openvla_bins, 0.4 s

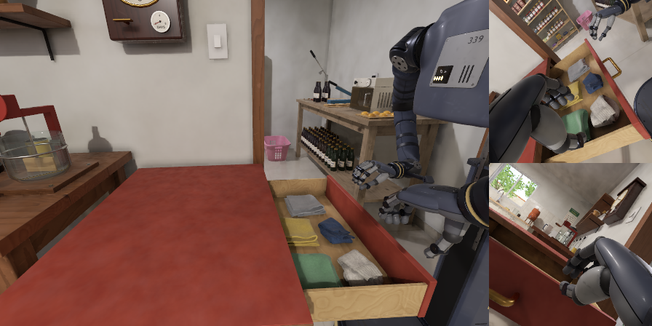R 422 77 806, -78 63 4, -59 -70 -40, 12, tips 15 34 124, 21 60 125, 4 61 125, -13 58 122, -27 61 109. L 310 127 404, -1 82 57, 11 57 -82, 56, tips 15 -11 124, 21 -82 125, 4 -82 125, -13 -82 121, -28 -85 109. Base. Camera 1161, -3 -94 -35

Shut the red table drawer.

125 174 129 125 127 141 9 128 131 127 128 127 128 128 127 128 128 127 128 128 127 128 128 128 128 128 128 128 148 128 128 128 128 128 128 128 128 128 128 128 128 128 128 128 128 128 128
